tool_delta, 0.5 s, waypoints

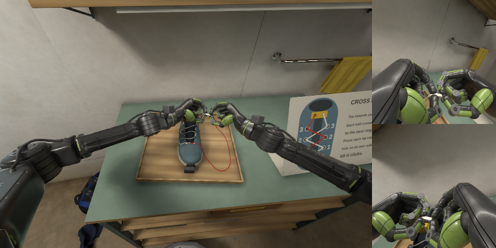R 87 397 441, -90 38 24, 12 -31 94, 0, tips 17 37 107, 19 53 108, 7 45 63, -10 43 56, -22 42 51. L 80 394 440, 90 44 0, -15 31 -94, 0, tips 17 -38 106, 19 -54 108, 7 -43 66, -10 -41 58, -22 -41 53. Base. Camera 573, 0 71 71, 100 0 0

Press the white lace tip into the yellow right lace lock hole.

R500500500500499499503t500497500i499507500m500499505r500499502l500500502 L500500500t504481487i504521484m500499498r500499498l500499498 B500500500
